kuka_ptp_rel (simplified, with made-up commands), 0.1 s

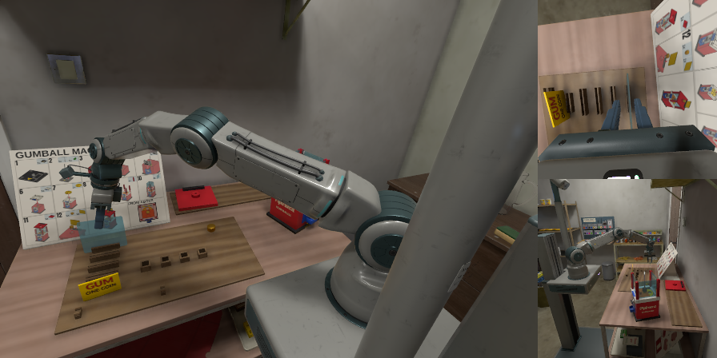R joints -47 70 -18 48 34 58 116, 597 505 114, 0 26 -97, 100 -2 -1, 24. Torso joints 597. Base. Camera -167 377 615, 78 -43 -45, -44 -89 9

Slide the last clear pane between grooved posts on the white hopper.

PTP_REL {A1 0.04, A2 0.12, A3 -0.01, A4 -0.24, A5 -0.01, A6 0.13, A7 0.06}
